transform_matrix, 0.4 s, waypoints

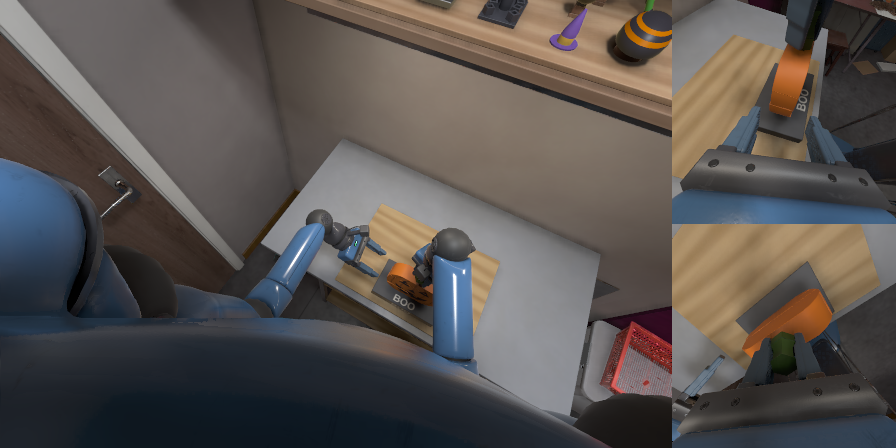R 379 -155 192, 0 0 -100, -66 -75 0, 31. L 403 -26 144, -11 -81 -57, -99 12 0, 64. Base. Camera 91 17 969, 44 12 -89, 26 -96 0
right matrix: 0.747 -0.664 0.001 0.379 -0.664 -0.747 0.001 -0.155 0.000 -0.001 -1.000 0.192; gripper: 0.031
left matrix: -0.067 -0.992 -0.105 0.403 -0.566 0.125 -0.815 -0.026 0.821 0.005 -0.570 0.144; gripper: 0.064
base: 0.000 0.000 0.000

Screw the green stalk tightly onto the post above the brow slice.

right matrix: 0.002 -1.000 0.001 0.378 -1.000 -0.002 0.000 -0.155 0.000 -0.001 -1.000 0.190; gripper: 0.021
left matrix: -0.151 -0.964 -0.217 0.406 -0.557 0.264 -0.787 -0.052 0.817 0.002 -0.577 0.099
